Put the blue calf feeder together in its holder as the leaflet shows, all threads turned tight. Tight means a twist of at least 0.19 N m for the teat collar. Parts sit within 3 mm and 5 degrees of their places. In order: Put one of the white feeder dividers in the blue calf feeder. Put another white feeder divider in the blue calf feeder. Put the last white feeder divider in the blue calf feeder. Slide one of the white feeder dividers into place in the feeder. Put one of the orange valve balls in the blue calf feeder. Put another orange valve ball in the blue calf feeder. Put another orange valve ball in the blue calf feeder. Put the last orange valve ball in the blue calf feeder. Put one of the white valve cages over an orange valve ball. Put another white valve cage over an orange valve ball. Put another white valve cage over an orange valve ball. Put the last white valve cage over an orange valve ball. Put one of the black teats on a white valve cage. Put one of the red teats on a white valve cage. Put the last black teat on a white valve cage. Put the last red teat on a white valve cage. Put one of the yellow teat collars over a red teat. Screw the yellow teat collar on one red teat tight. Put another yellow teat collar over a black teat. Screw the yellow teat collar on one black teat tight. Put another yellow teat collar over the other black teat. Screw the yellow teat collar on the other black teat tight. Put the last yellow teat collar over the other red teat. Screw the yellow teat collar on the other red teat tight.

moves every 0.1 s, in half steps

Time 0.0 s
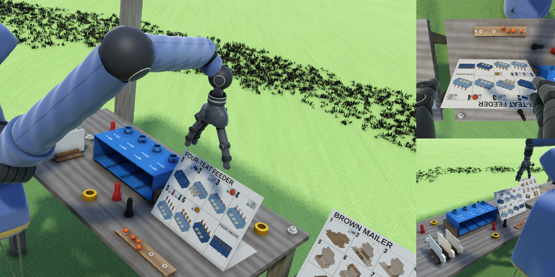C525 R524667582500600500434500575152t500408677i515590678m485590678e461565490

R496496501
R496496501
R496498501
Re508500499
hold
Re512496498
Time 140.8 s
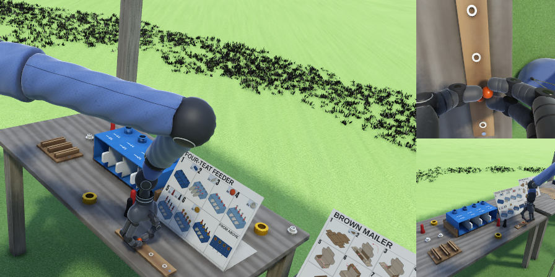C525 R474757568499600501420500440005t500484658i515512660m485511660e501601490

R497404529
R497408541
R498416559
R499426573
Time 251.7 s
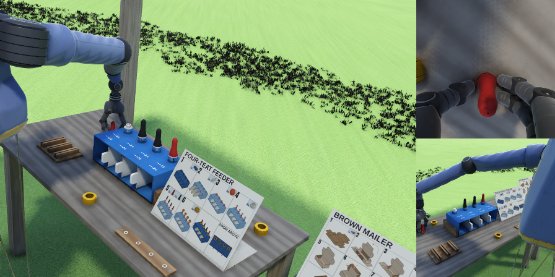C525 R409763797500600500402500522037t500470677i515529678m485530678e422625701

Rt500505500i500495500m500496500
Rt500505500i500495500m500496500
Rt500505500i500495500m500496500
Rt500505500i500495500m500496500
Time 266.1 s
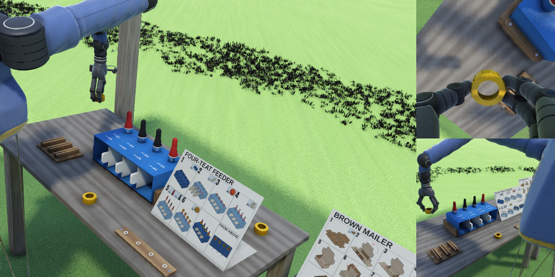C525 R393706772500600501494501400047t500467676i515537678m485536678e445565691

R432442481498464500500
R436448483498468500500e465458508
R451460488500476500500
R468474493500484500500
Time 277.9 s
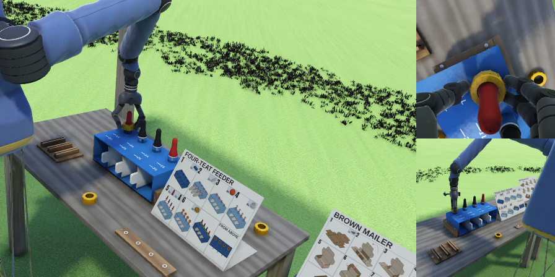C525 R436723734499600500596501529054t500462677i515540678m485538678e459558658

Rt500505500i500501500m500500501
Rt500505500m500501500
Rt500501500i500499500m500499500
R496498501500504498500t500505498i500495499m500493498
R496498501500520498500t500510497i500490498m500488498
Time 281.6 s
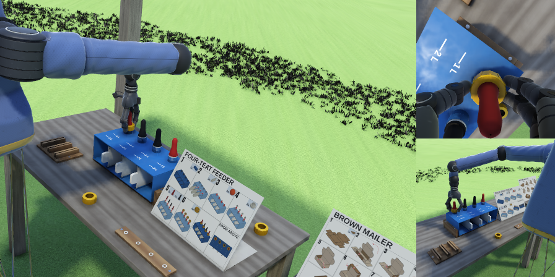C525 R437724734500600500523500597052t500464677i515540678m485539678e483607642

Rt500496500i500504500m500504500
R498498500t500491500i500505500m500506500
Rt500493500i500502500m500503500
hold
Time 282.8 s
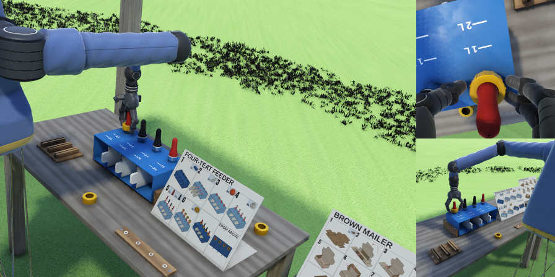C525 R437724734500600500444500583065t500456677i515543678m485543678e482596645

R498496502500400500500
R498496502500398500500e484462515
R498496502500400498500
R496496503500400498500
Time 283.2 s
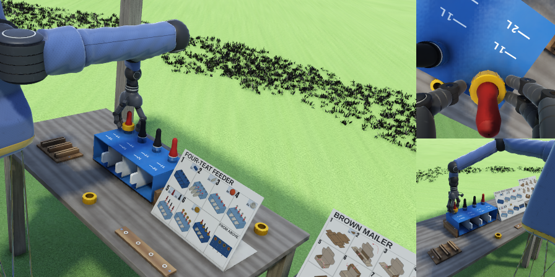C525 R438724735500600500405500530065t500456677i515543678m485543678e479588648

R496494503500398500500e479462518
R496498503500398500500
R496498503500400500500
R494500501500398500500e473464519
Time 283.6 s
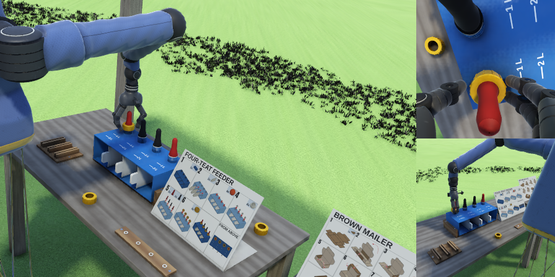C525 R437724736500600500411500455065t500456677i515543678m485543678e474579651

R494496501500398500500
R494494501502394500500
R492496499502396500500e469462518
R494498499500396500500e461458521
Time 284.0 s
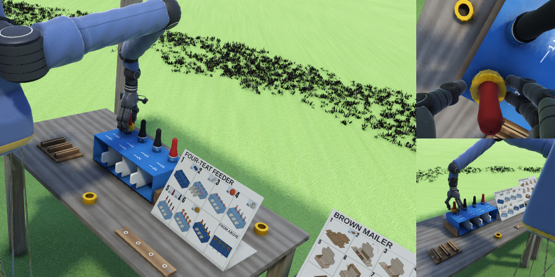C525 R436724736500600501479501402065t500456677i515543678m485543678e468569655

R494496499500394500500
R493496497500394500500
R495498495500394500500
R495498495500394500500e455464520
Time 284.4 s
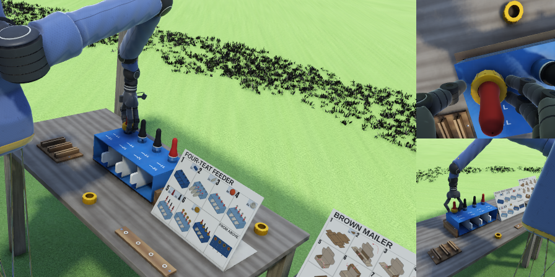C525 R436724736500600500556500417065t500456677i515543678m485543678e459559659

R495496497500402500500e464476516
R498496498500406500500e485496509
R497498496500408500500e500508502
R499498496500410500500e502510502
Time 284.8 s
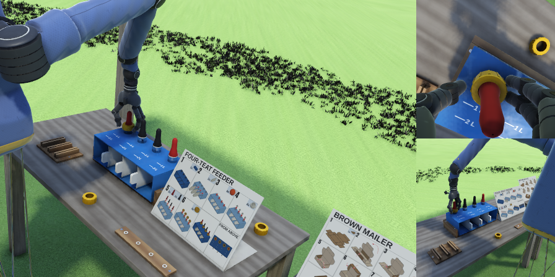C525 R435724735500600500597500476065t500456677i515543678m485543678e455555661

R499498496500420500500e508512499
R497496496500438500500e519522495
R495498497500458500500t500505500i500495500m500495500e523524492
R496498499500476500500e517524495
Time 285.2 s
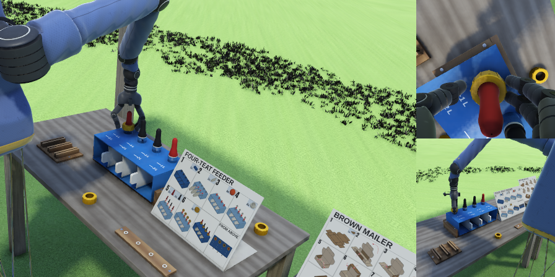C525 R436724734499600500597501525063t500456677i515542678m485543678e458557659

R498498498500490500500t500505500i500495500m500495500
Rt500505500i500500499m500495500
R496496501t500505500i500501500m500495500
Rt500505500m500500499
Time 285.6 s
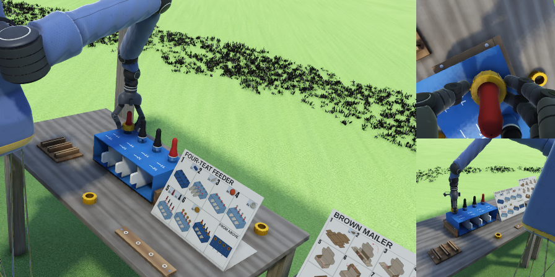C525 R436724734499600500596501529054t500463677i515540678m485538678e459558659

Rt500505500m500500499
Rt500505500
R498496500500510498500t500504499i500496500m500494500
R498498500500528498500t500508498i500492499m500490499
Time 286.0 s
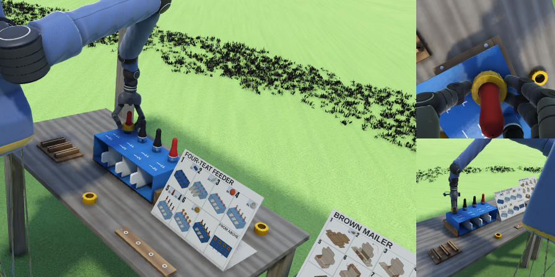C525 R436724734499600500597501526051t500466677i515541678m485540678e459559659

R498498500500556500500t500513496i500488498m500486498
R496498503500584500500i500490498
R496498503500602500500t500515496i500489498m500486497
R496498503500606500500
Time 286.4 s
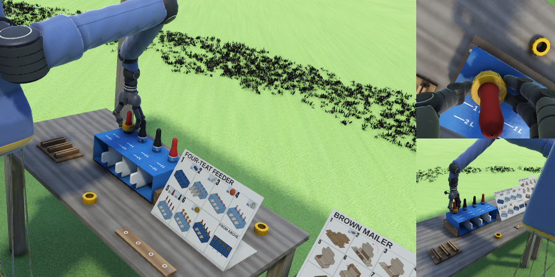C525 R436724735499600500592500460049t500467677i515539678m485538678e466566656

R498498502500606500500t500514496
R498498502500606500500
R498496502500606500500
R498496500500606500500e522548488
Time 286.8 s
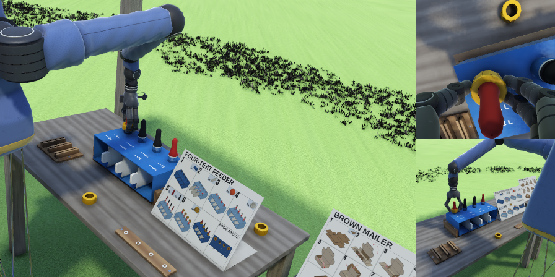C525 R436724736499600500534500406048t500467677i515539678m485537678e473577652

R498498500500608500500
R498498500500604498500
R498496498500600498500
R498498498500600500500e513540492
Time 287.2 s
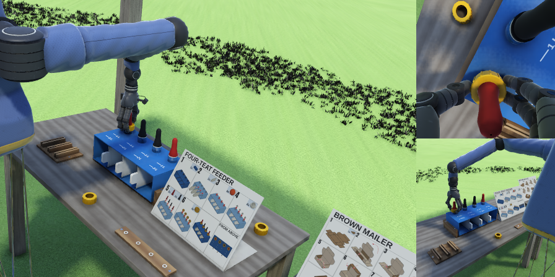C525 R437724736500600500457500409048t500467677i515538678m485537678e478587649

R498498498500600500500
R498496498500602500500
R497496496500602500500
R497496496500602500500
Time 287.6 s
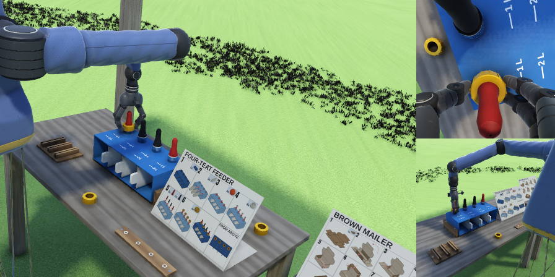C525 R438724735500600500406500465048t500466677i515538678m485537678e481595646

R497498496500600500500e505540495
R495496497500600500500
R495496497500596500500
R495496497500596500500e501532496
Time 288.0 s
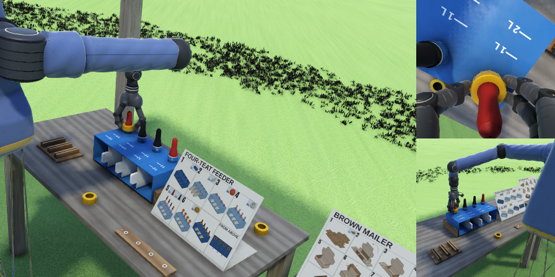C525 R438724735500600500404500529048t500466677i515538678m485537678e483603643

R495496497500598500500
R493496497500596500500
R493496497500596500500
R493496497500598500500e498528498
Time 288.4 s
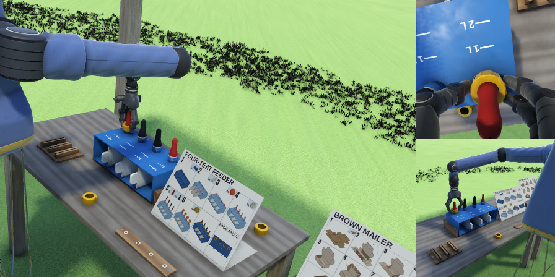C525 R437725734500600500457500590048t500466677i515538678m485537678e484610642

R494496499500598500500
R494496499500588500500e498518498
R494496499500568500500e498488502
R494496499500546500500t500509498i500494499m500493499e496468511
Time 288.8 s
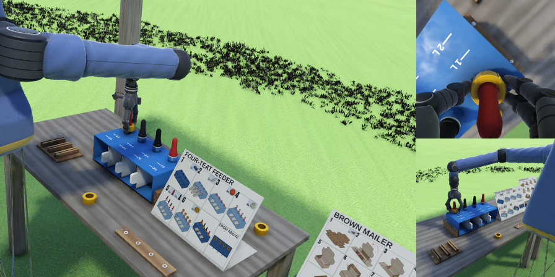C525 R437725734500600500514500599048t500466677i515538678m485537678e484612641

R496496501500526500500t500502500i500499500m500499500e496470511
R496496501500512500500t500499500i500501500m500501500
R496496499500504500500t500498500i500503500m500503500
R498498498t500497500i500504500m500504500
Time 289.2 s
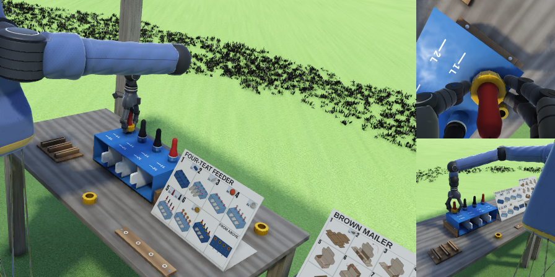C525 R437724734500600500523501597053t500464677i515540678m485539678e483608642

Rt500492500i500506500m500506500
Rt500492500i500504500m500504500
Ri500501500m500502500
hold
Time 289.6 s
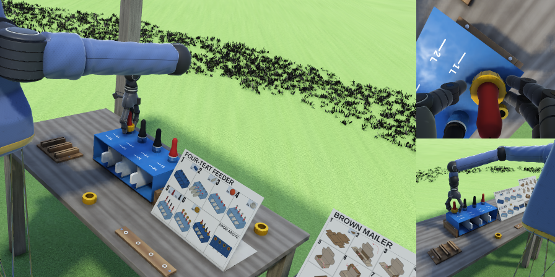C525 R437725734500600500523501597065t500456677i515544678m485543678e483608642

R498498498500494500500e497486505
R498498500500476500500e495472507
R498496502500452500500
R498496500500426500500
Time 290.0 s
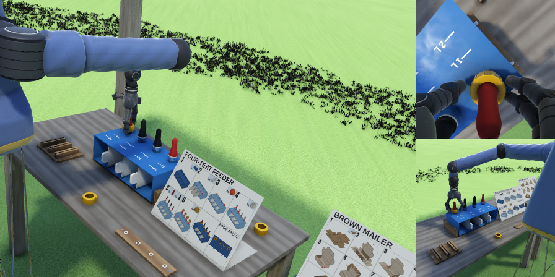C525 R437725734500600499497501600065t500455677i515544678m485543678e483603644

R500496500502410500500e494468511
R500496500502402500500
R500496502500400500500
R498498502500398500500e486468515
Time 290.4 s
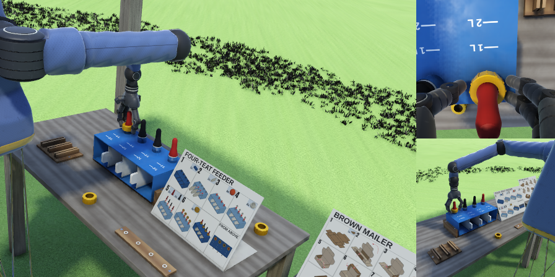C525 R437725734500600500430500572065t500455677i515544678m485543678e482596645

R499496504500398498500
R498496502500400498500
R496496503500398500500e484462515
R496496501500400500500
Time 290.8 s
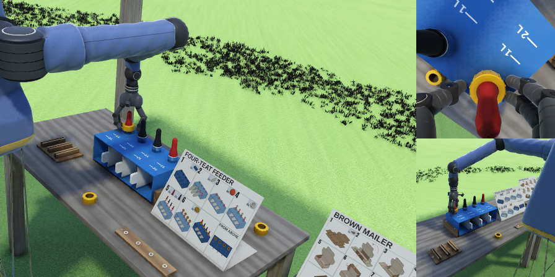C525 R438724735500600500400500502065t500455677i515544678m485543678e478587648

R496496503500398500500
R494498503500400500500e478466516
R496496503500400500500
R496496501500398500500e471460519
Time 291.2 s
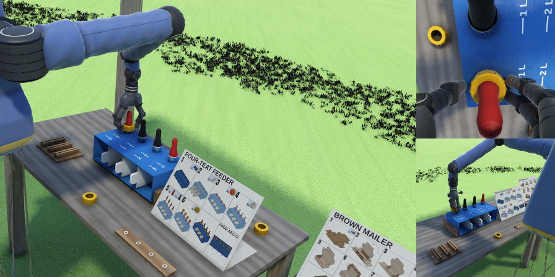C525 R437725736500600500427500432065t500455677i515544678m485543678e474578652

R494496499500396500500
R494496499502396500500
R492496499502392500500e465460520
R494498499500394500500e459460523
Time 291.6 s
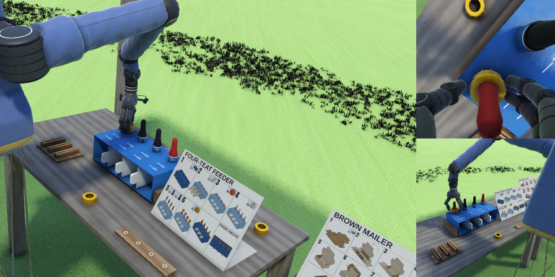C525 R436725736500600500498500400065t500455677i515544678m485543678e467568655

R494496499500394500500
R495498497500394500500
R495498497500392500500
R495496497500396500500
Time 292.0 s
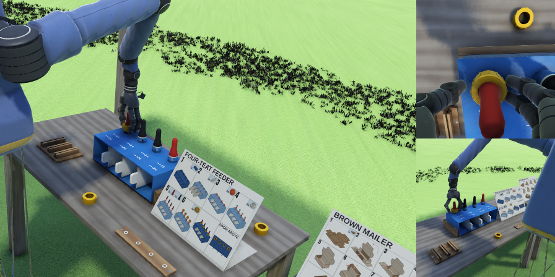C525 R436725736500600500571500429065t500455677i515544678m485543678e458559660

R495496495500404500500e472484513
R495496495500408500500e491500506
R499498496500408500500e500508502
R499498496500412500500e504512501
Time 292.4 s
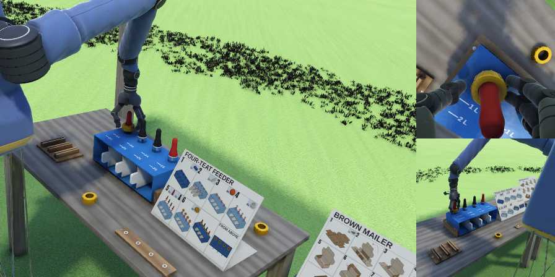C525 R436724735500600500599500484065t500455677i515544678m485543678e455556661

R497498496500426500500e514520498
R498498498500448500500t500505500i500496500m500496500e521526494
R498498498500470500500i500495500m500495500e519524495
R498498498500486500500t500506500i500495500m500495500e513518496
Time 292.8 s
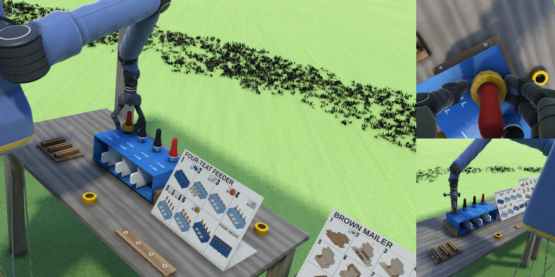C525 R436725734499600500596501527058t500459677i515540678m485540678e458559659

R496496501500494500500t500506500i500495500m500495500
Rt500506500i500499500m500495500
Rt500506500m500500499
Rt500506500
Rt500504499i500496499m500496499
